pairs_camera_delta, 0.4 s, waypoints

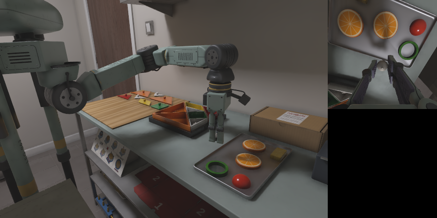R 175 83 618, 6 94 33, -50 31 -80, 27. Base. Camera 369, -6 -94 -33

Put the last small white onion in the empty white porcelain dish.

position x=-18 y=-68 z=+147 rotation rx=+0.0 ry=-1.7 rz=-0.5 grip=-1 | base forward=+0 left=+0 turn_left=+0.0
